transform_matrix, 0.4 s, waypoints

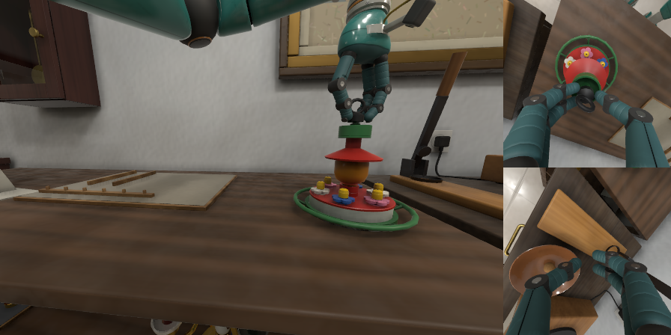R 694 -243 160, 25 31 -92, 37 85 39, 15, tips 0 -17 145, 12 16 147, -12 16 147. L 535 52 186, 0 1 -100, -78 62 1, 21, tips 0 20 145, 12 -19 146, -12 -19 146. Base. Head 31 10. Camera 172 48 142, 84 51 -17, 52 -85 0
right matrix: -0.896 0.365 0.254 0.694 0.433 0.847 0.308 -0.243 -0.102 0.386 -0.917 0.160; gripper: 0.015; thumb: 0.000 -0.017 0.145; index: 0.012 0.016 0.147; middle: -0.012 0.016 0.147
left matrix: -0.622 -0.783 0.002 0.535 -0.783 0.622 0.013 0.052 -0.011 0.006 -1.000 0.186; gripper: 0.021; thumb: 0.000 0.020 0.145; index: 0.012 -0.019 0.146; middle: -0.012 -0.019 0.146
base: 0.000 0.000 0.000
head: 0.546 0.172

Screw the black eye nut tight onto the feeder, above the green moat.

right matrix: -0.896 0.365 0.254 0.694 0.433 0.847 0.309 -0.243 -0.102 0.386 -0.917 0.160
left matrix: 0.153 -0.988 -0.007 0.535 -0.988 -0.154 0.011 0.050 -0.012 0.006 -1.000 0.186; gripper: 0.025; thumb: 0.000 0.021 0.145; index: 0.012 -0.021 0.146; middle: -0.012 -0.020 0.146
head: 0.544 0.172
